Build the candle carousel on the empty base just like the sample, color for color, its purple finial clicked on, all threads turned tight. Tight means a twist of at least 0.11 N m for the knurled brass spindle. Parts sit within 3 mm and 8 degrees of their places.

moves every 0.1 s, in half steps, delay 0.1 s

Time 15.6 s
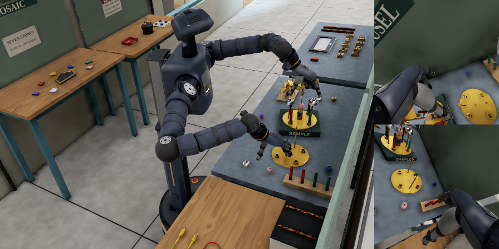C536 R560729507500600500597500523096t515488623i521606624m504606625r487607622l472604602e460687479 L605693558500600500404500529072t515512623i515394624m506456575r490460570l478461562e584666643

Ri501500500r500487501l500497502 Lr500499497
Ri502500500m501500500r500460494l502476507 Lr500500499
Ri502500500m502500500r502440468l506444494
Rm502500500r503451451l507440465
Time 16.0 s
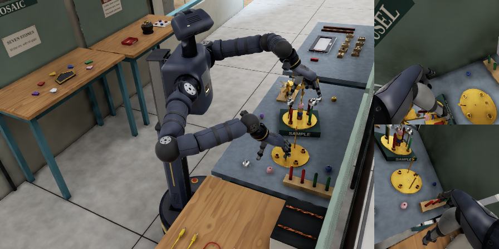C536 R560729507500600500597500523096t515488623i523605624m505606625r487576619l473587609e460687479 L605693558500600500404500529072t515512623i515394624m506456575r490460566l479461560e584666643

Rr503477455l504464454
Rl501492468
Rl500501486
Rt500501501i500497501m500498500r500500497 Lt500498500i500501500
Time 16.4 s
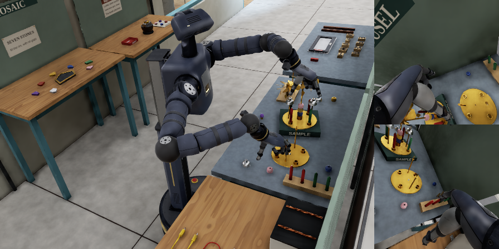C536 R560729507500600500597500523096t515488623i523606624m506606625r490540568l478539564e460687479 L605693558500600500404500529072t515512623i515394624m506456575r490460566l479461560e584666643

Rt500510501i500487501m500490500l501500497 L505500513t500490502i500509502
Rt500512501i500486501m500488500 L509498533497498501500t500487501i500512501
Rt500515501i501489500m500488500 L519498562495494502500t500486501i500515501
Rt500513500i501490500m500488500 L526498590493492501500t500489500i500512500
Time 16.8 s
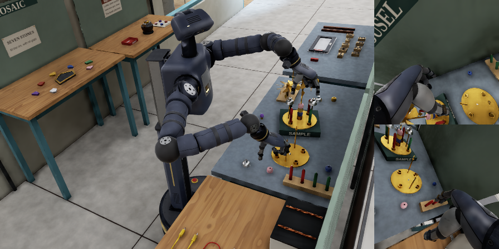C536 R560729506500600500597500523081t515498624i523592626m506596625r490540566l479539560e460687479 L606693562500600499404500528055t515501625i515406625m506456575r490460566l479461560e585667646

Rt500513500i500489500m500488500 L533498608490492502500t500489500i500512500
Rt500513500i500489500m500488500 L534498616490490502500t500488500i500512500e510520615
Rt500512500i500489500m500488500 L533500617490490502500t500489500i500511500e500516617
Rt500510500i500490500m500488500 L529502617490490502500t500492500i500505500e491518617
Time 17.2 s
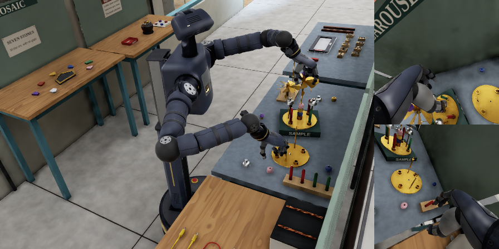C536 R560729507500600500597500523050t515515624i524579626m506581625r490540566l479539560e460687479 L613692585499600492402501521033t515487625i515421625m506456575r490460566l479461560e588671668

Rt500502500i500494500m500495500 L527504617492490503500t500498500i500503500
Rt500502500i500497500m500496500 L528506615493490501500t500498500
Rt500500499i500498500m500499500 L526508614491490500500t500497499i500506499m500500499r500500499
Rt500509499i499494499m500494499r500501498l500501499 L522512612491490500500t500499500i500501500m501500500
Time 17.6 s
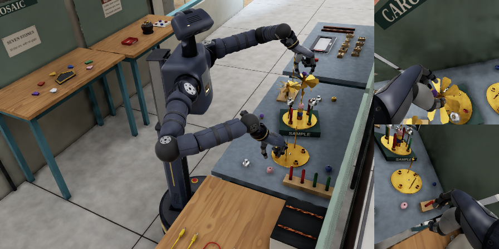C536 R560729507500600500597500523036t515521624i524571626m506572625r490540566l479539560e460687479 L619693610499599485401501513026t515482625i516426625m506456574r490460566l479461560e585676692

Rt499500500i500499500m500499500r500501500l500501500 L522514612491490500500t500499500e450520600
Rt500500501i500501500 L521514616490490502500i499498500e443516597
Rr500500501 L520516618492490503500m499500500e437514592
Rl500499500 L520516618491490500500e429512586
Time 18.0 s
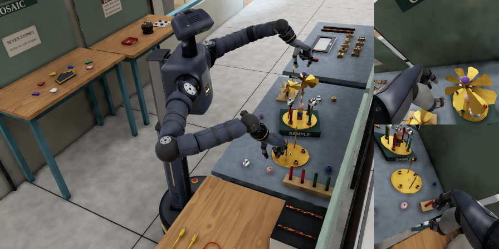C536 R560729507500600500597500523032t515523624i524569625m506570625r490541566l479540560e460687479 L624696634500597477400501506024t515480625i515426625m507456574r490460566l479461560e575681714

Rt500501500 L519518619491490500500
L519518619491490500500
L520518618491488500500
L518518617491488500500
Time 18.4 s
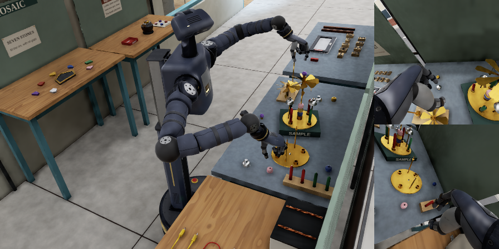C536 R560729507500600500597500523032t515523625i524570625m506570625r490541566l479539560e460687479 L629700660502596471400501498024t515480625i515426625m506456574r490460566l479461560e559683732

L518520617489490499500
L519520619490490498500
L518526617490488498500
L517530614489488499500
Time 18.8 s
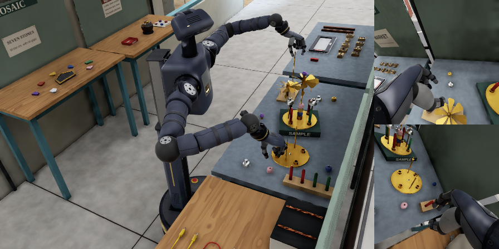C536 R560729507500600500597500523032t515523625i524570625m506570625r490541566l479539560e460687479 L633704685505593464401501490024t515480625i515426625m506456574r490460566l479461560e543683742

L516542607491488500500
L514554597492488498500
L511568576490488498500
L508582554490490498500
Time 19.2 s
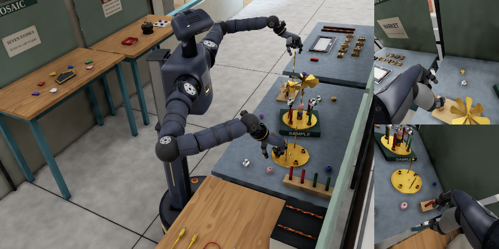C536 R560729507500600500597500523032t515523625i524570625m506570625r490541566l479539560e460687479 L636715707509590458402501481024t515480625i515426625m506456574r490460566l479461560e532680746

L505600531492490498500
L505612513492488498500
L503616499494490499500
L500612491494492499500
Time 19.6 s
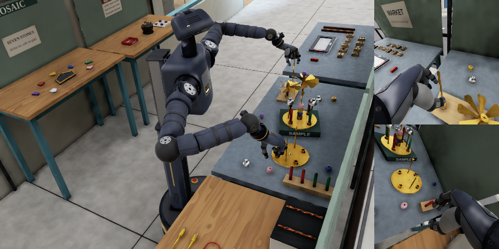C536 R560729507500600500597500523032t515523625i524570625m506570625r490541566l479539560e460687479 L638736712513587453404500474024t515480625i515426625m506456574r490460566l479461560e530680747

L500590491496494500500
L498564495498496499500
L499534497
L498512499
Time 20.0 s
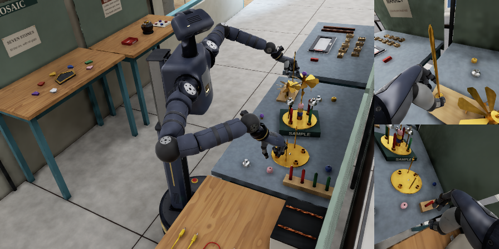C536 R560729507500600500597500523032t515523625i524570625m506570625r490541566l479539560e460687479 L638754711515586451405500470024t515480625i515426625m506456574r490460566l479461560e534683746

L500500500
hold
hold
L500512500
L500532500
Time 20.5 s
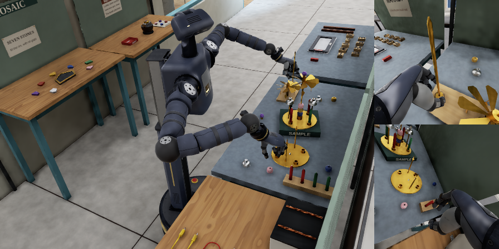C536 R560729507500600500597500523032t515523625i524570625m506570625r490541566l479539560e460687479 L638755711515586451405500470024t515480625i515426625m506456574r490460566l479461560e535684745

L500544500
L499546502
L500538500
L499526502
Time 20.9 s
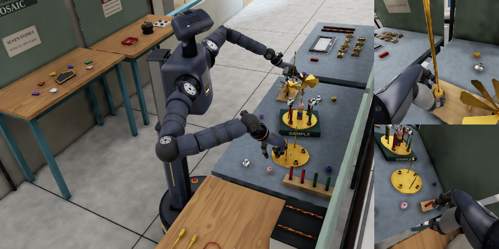C536 R560729507500600500597500523032t515523625i524570625m506570625r490541566l479539560e460687479 L638764711515586451405500470024t515480625i515426625m506456574r490460566l479461560e537687744

L500514500
hold
hold
hold
hold
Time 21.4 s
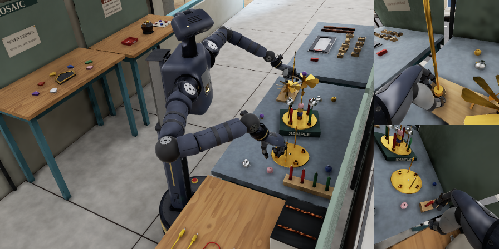C536 R560729507500600500597500523032t515523625i524570625m506570625r490541566l479539560e460687479 L638766711515586451405500470024t515480625i515426625m506456574r490460566l479461560e538688744

Lt500498500i500501500
Lt500495500i500504500
hold
Lt500495500i500504500
Lt500496500i500504500
Lt500496500i500504500
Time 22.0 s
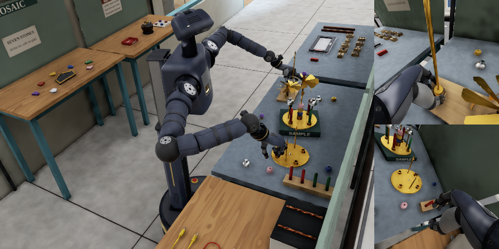C536 R560729507500600500597500523032t515523625i524570625m506570625r490541566l479539560e460687479 L638766711515586451405500470016t516474625i515430625m506456574r490460566l479461560e538688744

Lt500496500i500504500
Lt500495500i500504500
Lt499500500i500504500
Lt500498499i500501499
Lt500491498i501507498m500500499r500500499l500499499
Lt501485495i502513496m500500497r500500497l500500497
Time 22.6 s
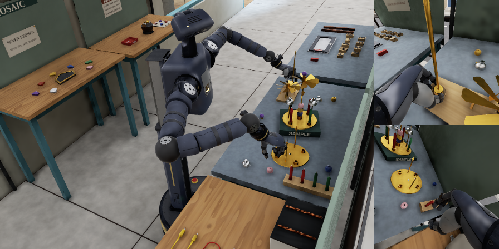C536 R560729507500600500597500523032t515523625i524570625m506570625r490541566l479539560e460687479 L638766711515586451405500470011t515472625i515434625m506456574r490460566l479461560e538688744

Lt501482494i502516495l501500497
L500490500m500500497r500500497l501500497
L500478500m500500497r500500497l501499497
L500464500t502484495m500500497
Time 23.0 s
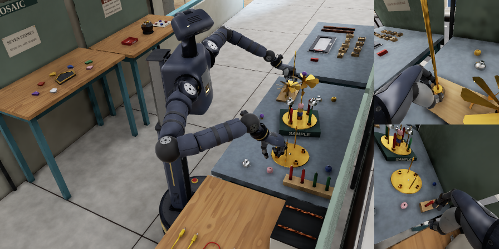C536 R560729507500600500597500523032t515523625i524570625m506570625r490541566l479539560e460687479 L638765711515586451405500470009t515469624i515435625m506456571r490460562l479461556e538688744

L498456499m500500497r500500497l500500498
L492442483499498502500m500500497l500500498
L484426459501494503500m500500497r500499497l500500498
L474424442503492504500
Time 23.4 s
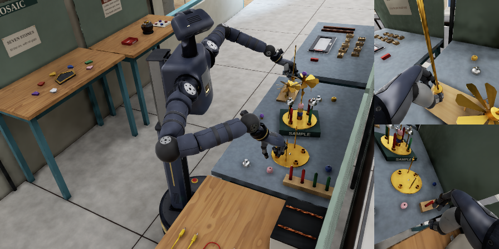C536 R560729507500600500597500523032t515523625i524570625m506570625r490541566l479539560e460687479 L637755708515586451405499469009t515469624i515435625m506456567r490460559l479460553e535684745

L469438430503492504500m500500497l500499499
L464450417503490504500
L458456405503490504500m500499498r500499499l500499499
L453460398503490504500
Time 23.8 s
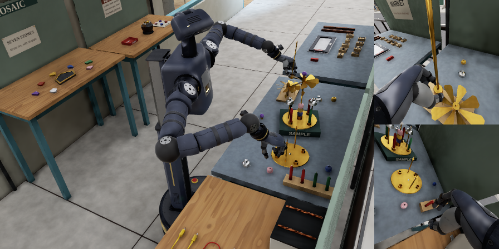C536 R560729507500600500597500523032t515523625i524570625m506570625r490541566l479539560e460687479 L629742692517588455407498462009t515469624i515435625m506456563r490459557l479459552e532681747

L450466395503488504500
L449470392502488505500r499499499l500499500
L449472392502490505500e563524474
L447476391502490505500e578524461
